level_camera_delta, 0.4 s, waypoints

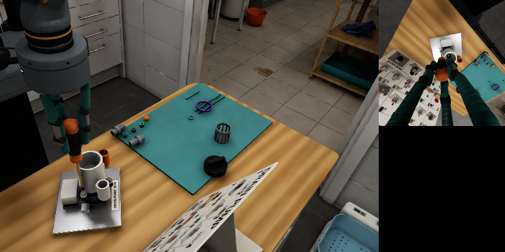R -189 429 437, -1 100 1, -68 -2 73, 31. Base. Camera 672, 5 65 75, 100 -8 0

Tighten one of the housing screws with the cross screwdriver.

R499508501500469500488
